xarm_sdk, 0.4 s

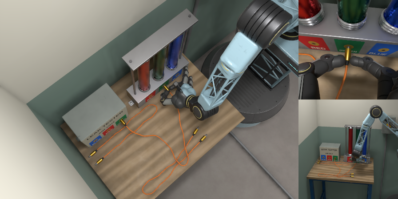R 616 -163 52, 3 -72 -70, -100 -4 0, 8, tips 0 -18 158, 30 127 155, 0 13 160, -30 124 157. Base. Camera 993 137 1448, -19 -22 -96, -76 65 0
arm.set_servo_cartesian([616.3, -162.6, 52.0, 179.9, -45.9, -87.4])
arm.set_gripper_position(47)
arm.move_thumb(0.0, -18.2, 158.1)
arm.move_index(30.3, 126.7, 154.8)
arm.move_middle(0.0, 13.5, 160.3)
arm.move_ring(-30.3, 124.3, 157.2)
base.move(0.0, 0.0, 0.0)

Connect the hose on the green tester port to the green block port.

arm.set_servo_cartesian([615.3, -151.8, 42.1, 180.1, -45.9, -95.5])
arm.set_gripper_position(93)
arm.move_thumb(0.0, -22.2, 158.1)
arm.move_index(30.3, 126.5, 156.1)
arm.move_middle(0.0, 17.5, 160.3)
arm.move_ring(-30.3, 124.4, 157.2)
